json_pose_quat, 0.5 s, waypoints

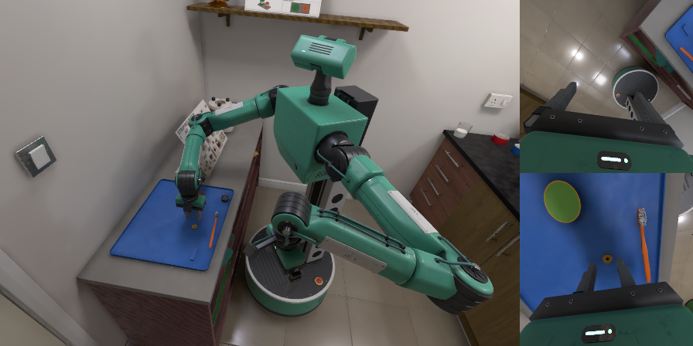R 555 -10 64, -1 -1 -100, -86 51 0, 39. L 391 449 313, 0 0 -100, 0 -100 0, 110. Base. Camera 597 732 900, -32 -71 -63, -93 36 7
{"right": {"position": [0.555, -0.010, 0.064], "rotation": [0.006, 0.495, -0.869, 0.002], "gripper": 0.039}, "left": {"position": [0.391, 0.449, 0.313], "rotation": [0.001, 1.000, 0.000, -0.001], "gripper": 0.110}, "base": [0.000, 0.000, 0.000]}

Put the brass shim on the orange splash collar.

{"right": {"position": [0.558, 0.000, 0.038], "rotation": [0.003, 0.505, -0.863, 0.002]}, "left": {"rotation": [0.000, 1.000, 0.000, 0.000]}}
